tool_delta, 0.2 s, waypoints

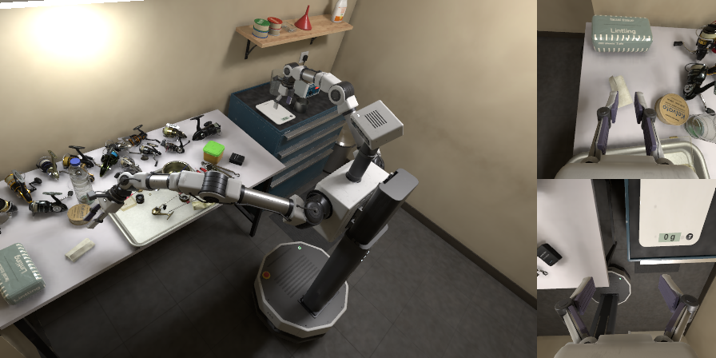R 275 939 1539, 0 100 0, 71 0 70, 96. L -448 1051 702, -60 68 -42, -63 -8 78, 26. Camera 1940, 15 70 70, 98 -21 0

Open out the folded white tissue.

R500500500500500500500 L484498515500500500500
